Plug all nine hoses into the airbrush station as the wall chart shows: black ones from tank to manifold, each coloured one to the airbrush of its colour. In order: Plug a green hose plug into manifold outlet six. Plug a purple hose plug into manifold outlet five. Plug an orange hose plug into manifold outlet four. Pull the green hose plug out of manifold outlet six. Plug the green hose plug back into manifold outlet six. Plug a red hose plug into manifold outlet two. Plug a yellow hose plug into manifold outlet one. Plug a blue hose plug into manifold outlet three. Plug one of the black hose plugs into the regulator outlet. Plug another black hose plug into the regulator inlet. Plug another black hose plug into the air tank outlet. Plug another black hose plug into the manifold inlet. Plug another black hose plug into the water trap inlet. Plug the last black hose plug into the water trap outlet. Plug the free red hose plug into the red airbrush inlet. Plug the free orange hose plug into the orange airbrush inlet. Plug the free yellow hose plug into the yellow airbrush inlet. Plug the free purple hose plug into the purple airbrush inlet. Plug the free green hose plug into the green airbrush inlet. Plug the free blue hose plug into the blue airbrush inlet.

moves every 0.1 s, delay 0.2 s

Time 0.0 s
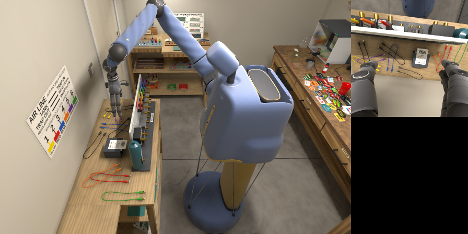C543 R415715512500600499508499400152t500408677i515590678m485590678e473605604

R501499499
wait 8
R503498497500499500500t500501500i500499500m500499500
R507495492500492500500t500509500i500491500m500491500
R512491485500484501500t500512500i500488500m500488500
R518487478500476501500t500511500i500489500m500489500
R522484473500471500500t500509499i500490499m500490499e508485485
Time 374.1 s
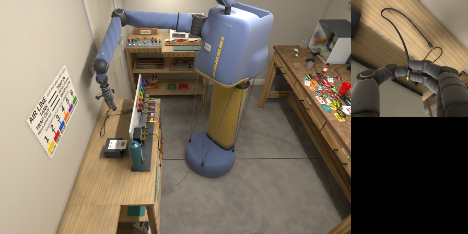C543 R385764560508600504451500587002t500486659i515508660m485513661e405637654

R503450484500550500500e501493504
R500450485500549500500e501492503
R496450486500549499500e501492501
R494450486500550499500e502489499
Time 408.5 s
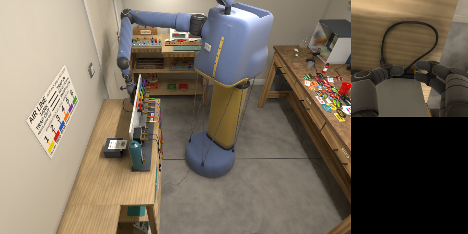C543 R414791610508600501495500600023t500476658i515522660m485522660e408654704

hold
hold
hold
hold
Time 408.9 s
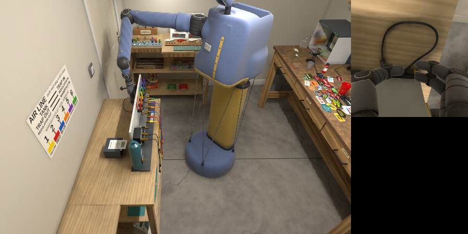C543 R414791610508600501495500600023t500476658i515522660m485522660e408654704

hold
hold
hold
hold
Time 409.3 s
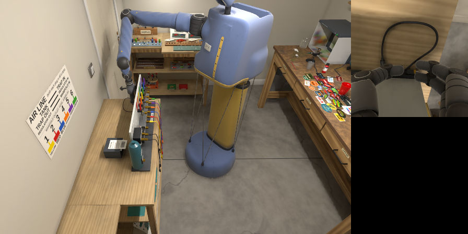C543 R414791610508600501495500600023t500476658i515522660m485522660e408654704

hold
hold
hold
hold
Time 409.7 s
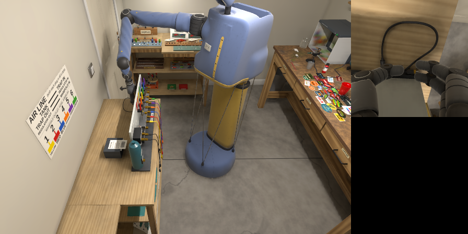C543 R414791610508600501495500600023t500476658i515522660m485522660e408654704

hold
hold
hold
R501488497e500494500
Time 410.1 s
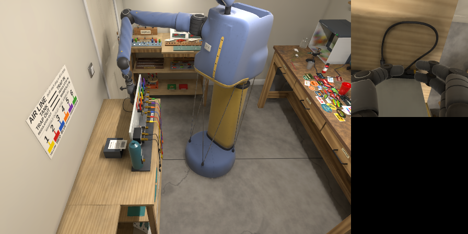C543 R414791610508600501495500600023t500476658i515522660m485522660e408654704

R502479491e499490497
R504480475500502498500e495493482
R505488461500503497500e491497467
R505500456500503496500e490502459
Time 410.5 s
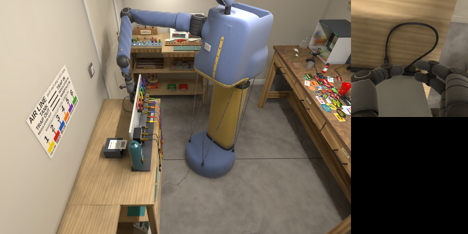C543 R415786608509600500495500600023t500476658i515522660m485522660e408651704

R504508461500503496500
R503514476
R503513490499501500500
R502508499
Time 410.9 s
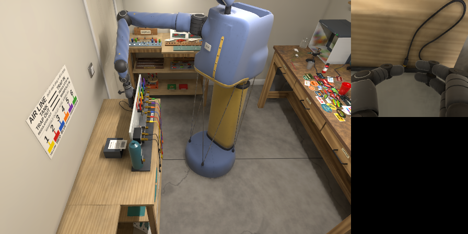C543 R417787591514599501500499600023t500476658i515522660m485522660e404651688

hold
hold
hold
hold
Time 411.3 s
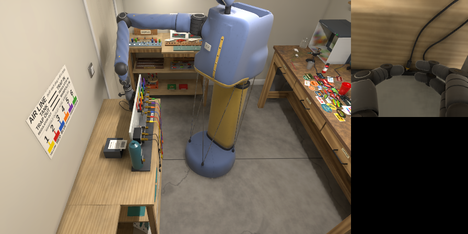C543 R417790590514599500500500600023t500476658i515522660m485522660e404654685

hold
hold
R502498500
hold
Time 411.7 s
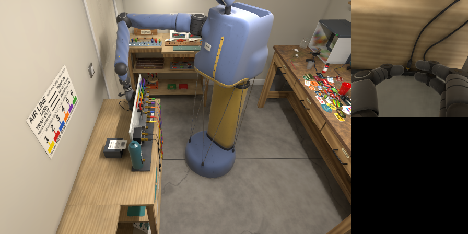C543 R417790589514599500500500600023t500476658i515522660m485522660e404654685

hold
hold
hold
hold
